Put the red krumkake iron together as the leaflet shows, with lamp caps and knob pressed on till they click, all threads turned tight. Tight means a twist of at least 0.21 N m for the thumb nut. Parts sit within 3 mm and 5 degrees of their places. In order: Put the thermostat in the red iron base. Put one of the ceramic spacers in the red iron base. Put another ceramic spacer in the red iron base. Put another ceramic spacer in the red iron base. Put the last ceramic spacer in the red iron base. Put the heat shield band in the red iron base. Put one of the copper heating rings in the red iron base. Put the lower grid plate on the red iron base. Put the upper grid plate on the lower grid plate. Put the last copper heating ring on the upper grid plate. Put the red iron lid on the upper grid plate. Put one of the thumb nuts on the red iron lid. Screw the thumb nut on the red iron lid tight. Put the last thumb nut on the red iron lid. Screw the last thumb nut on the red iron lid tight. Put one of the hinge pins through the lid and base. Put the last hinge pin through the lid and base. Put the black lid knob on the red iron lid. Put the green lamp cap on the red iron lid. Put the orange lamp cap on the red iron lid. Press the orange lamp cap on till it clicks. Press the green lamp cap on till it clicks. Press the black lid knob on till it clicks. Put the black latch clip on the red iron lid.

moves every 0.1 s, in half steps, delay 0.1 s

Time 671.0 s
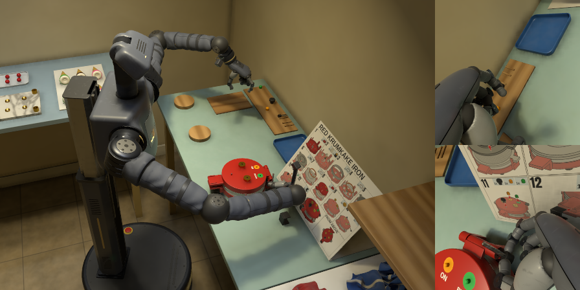C541 R560811551432544559573552545003t520533606i520558608m506545563r490543556l478542551e504763478 L533776662500600500402500522042t515493618i515414620m507457574r490460566l479461559e439743705

hold
R498502502
R496502504
R494502506
R494502506i501485489
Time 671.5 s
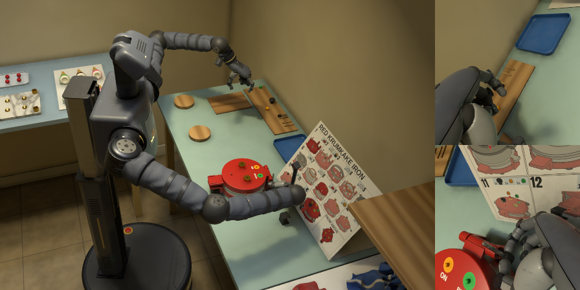C541 R560811552433544559573552545003t520533606i520558608m506545563r490543556l478542551e504763478 L533776663500600500402500522042t515493618i515414620m507457574r490460566l479461559e439743705

R494502508
Rt501514493
hold
R498502506
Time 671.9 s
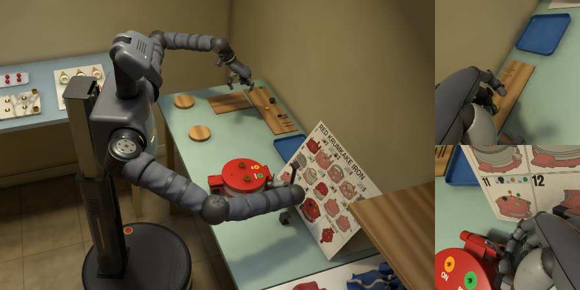C541 R560811552433544559573552545004t520533606i520558608m506545563r490543556l478542551e504763477 L533776662500600500402500522042t515493618i515414620m507457574r490460566l479461559e440743705

hold
R498500504
R500496494
R504492486
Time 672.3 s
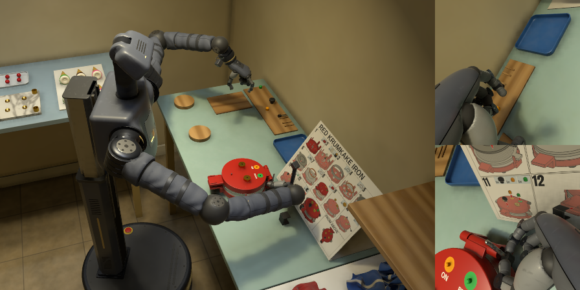C541 R560811552433544559573552545004t519533606i520558608m506545563r490543556l478542551e504763478 L533776662500600500402500522042t515493618i515414620m507457574r490460566l479461559e440743705

R506490480498500500500
R506490480496500500500
R506492484492498498500
R504494490486494496500
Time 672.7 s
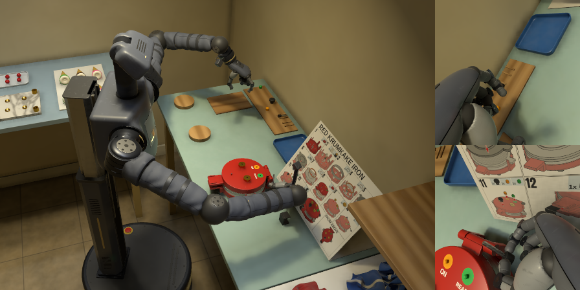C541 R561809548432545558573553544003t520533606i520558608m506545563r490543556l478542551e504761477 L533776663500600500402500522042t515493618i515414620m507457574r490460566l479461559e439743705

R502496494480492492500
R502498496474490490500
R502500496470490490500
R502498498468488490500
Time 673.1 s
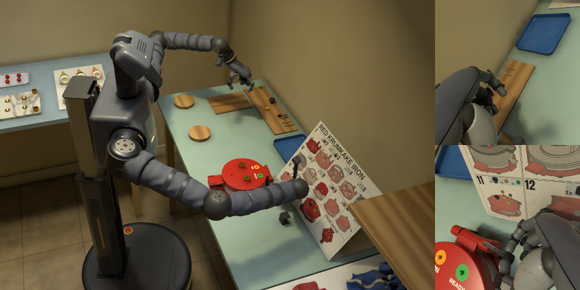C541 R562809546432558545573555540003t520533606i520558608m506545563r490543556l478542551e506755479 L533776663500600500402500522042t515493618i515414620m507457574r490460566l479461559e439743705

R502498498468488490500
R502498498468488488500e514460520
R500498496468488488500
R500498496468488488500
